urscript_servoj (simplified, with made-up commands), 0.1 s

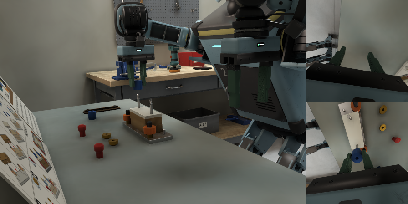R joints 136 22 -94 96 104 -91 -17, 498 -64 157, 0 0 -100, 100 0 0, 29. L joints 133 71 -87 113 -80 102 -47, 444 373 167, 0 0 -100, 100 -1 0, 65. Torso joints 360. Base. Camera 864 785 290, -43 -88 -21, -89 45 -5
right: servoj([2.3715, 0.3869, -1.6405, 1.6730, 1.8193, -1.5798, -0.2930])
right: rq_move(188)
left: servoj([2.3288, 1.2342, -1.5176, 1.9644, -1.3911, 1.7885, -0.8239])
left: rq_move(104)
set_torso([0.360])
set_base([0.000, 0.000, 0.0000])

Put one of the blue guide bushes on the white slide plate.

right: servoj([2.3556, 0.3853, -1.6445, 1.6702, 1.8125, -1.5706, -0.2948])
right: rq_move(252)
